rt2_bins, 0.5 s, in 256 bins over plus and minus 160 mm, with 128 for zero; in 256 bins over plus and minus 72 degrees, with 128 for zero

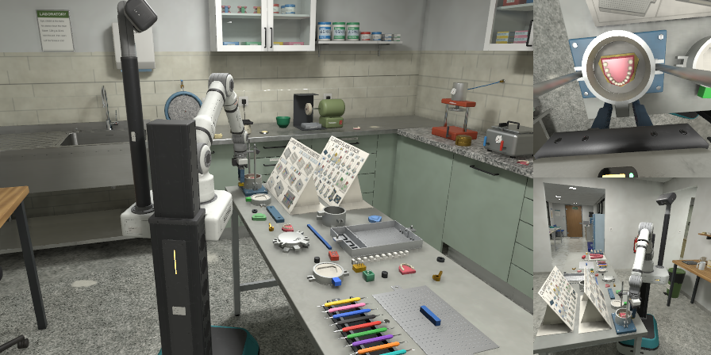R 625 -74 67, 0 -1 -100, -92 -39 0, 36. Base. Camera -1371 -449 713, 95 11 -30, 12 -99 0

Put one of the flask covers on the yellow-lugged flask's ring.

0 103 124 160 128 128 140 80 128 128 128
